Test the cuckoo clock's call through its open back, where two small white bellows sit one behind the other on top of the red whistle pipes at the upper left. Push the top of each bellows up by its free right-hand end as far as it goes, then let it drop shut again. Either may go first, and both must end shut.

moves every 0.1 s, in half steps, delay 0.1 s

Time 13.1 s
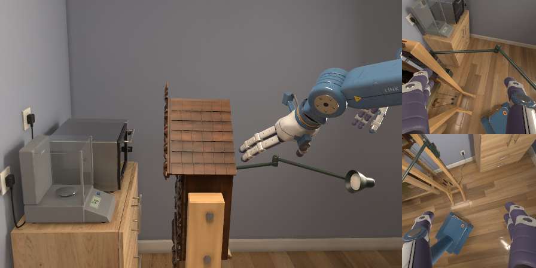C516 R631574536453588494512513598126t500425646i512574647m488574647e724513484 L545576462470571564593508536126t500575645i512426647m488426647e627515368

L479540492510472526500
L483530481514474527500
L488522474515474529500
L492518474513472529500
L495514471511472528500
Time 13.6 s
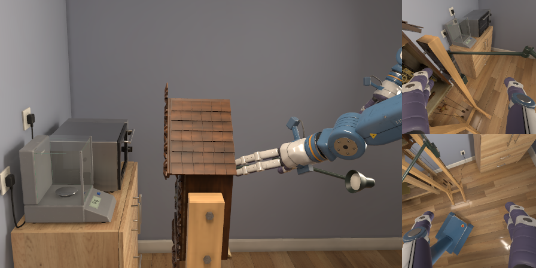C516 R631574536453588494512513598126t500425646i512574647m488574647e724513484 L540586461439552560578524558126t500575645i512426647m488426647e629514371

L497506471516474527500
L498504467518476527500
L494500462518476527500
L495498459516476527500
L496496455516474527500
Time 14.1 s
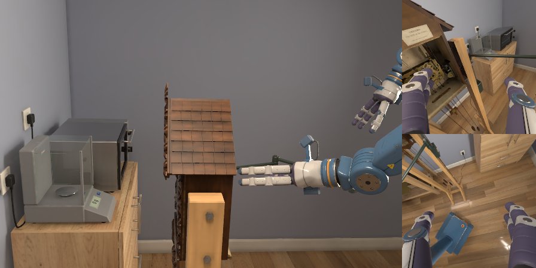C516 R631574536453588494512513598126t500425646i512574647m488574647e724513484 L538587452417527549555531578126t500575645i512426647m488426647e630514377

L494492452516474527500
L492490452514474527500
L488488451514472527500
L486486451514472527500
L486484451514472527500
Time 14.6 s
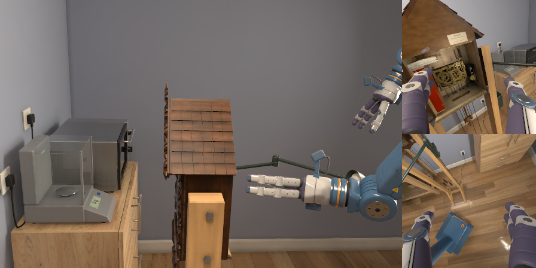C516 R631574536453588494512513598126t500425646i512574647m488574647e724513484 L535585440404500530528530591126t500575645i512426647m488426647e625516384

L486484451512470526500
L484484453512470526500
L483484457512470526500
L482486460512472526500
L484486465514472527500
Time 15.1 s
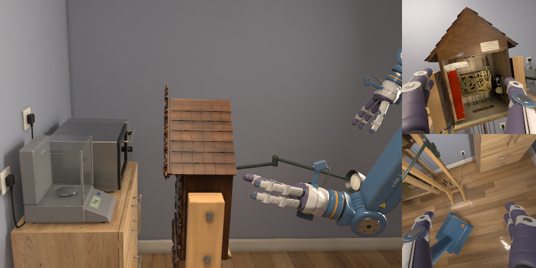C516 R631574536453588494512513598126t500425646i512574647m488574647e724513484 L530581429403475503498522597126t500575645i512426647m488426647e618522394

L483488467514472525500
L485488469512470524500
L490490474510472522500
L494494477511476520500
L495494483509482518500
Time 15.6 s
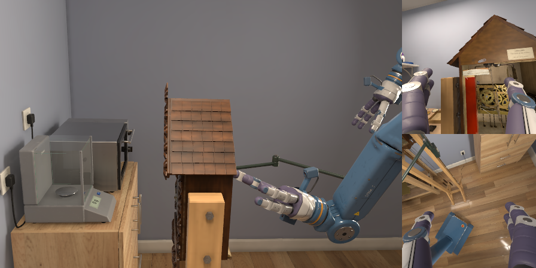C516 R631574536453588494512513598126t500425646i512574647m488574647e724513484 L526578421413456477470508595126t500575645i512426647m488426647e610531403

L496496487508486514500
L500496490505492509500
L501496492503494505500
hold
L503498496502498502500
